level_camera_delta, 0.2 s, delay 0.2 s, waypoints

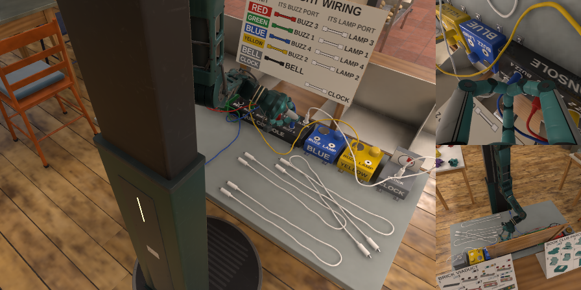R 258 703 834, 71 69 15, -48 33 81, 0, tips 0 -9 137, 5 3 134, -8 5 138. Base. Camera 781, 0 70 71, 100 -1 0

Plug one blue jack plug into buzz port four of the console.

R499498501500500502500t500503495i499500495m507496490 B500500500
